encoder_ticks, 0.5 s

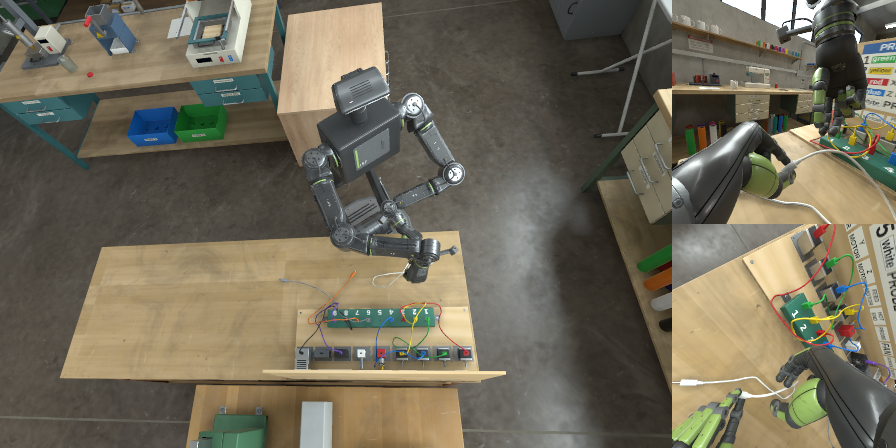R joints 82 16 -79 65 71 -108 66, 523 -118 141, -62 -1 -79, 71 -42 -56, 24, tips 15 27 124, 23 66 125, 6 66 125, -10 40 66, -21 39 59. L joints 55 8 -100 103 -19 -100 146, 472 -74 79, 65 -43 -62, -72 -61 -34, 0, tips 16 -36 124, 16 -57 126, 7 -45 63, -10 -43 56, -22 -42 51. Torso joints 469. Base. Camera 863 -439 1492, -44 12 -89, 52 84 -15
2980,2229,1153,2784,2856,815,2794,24,15,27,124,23,66,125,6,66,125,-10,40,66,-21,39,59,2678,2142,905,3225,1833,915,3712,0,16,-36,124,16,-57,126,7,-45,63,-10,-43,56,-22,-42,51,469,0,0,2048

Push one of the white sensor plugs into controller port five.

2986,2160,1054,2671,2974,834,2768,24,15,28,124,24,66,125,6,66,125,-10,40,65,-21,39,60,2679,2142,906,3228,1834,914,3711,0,17,-49,120,19,-42,120,7,-45,63,-10,-44,56,-22,-42,50,469,0,0,2048
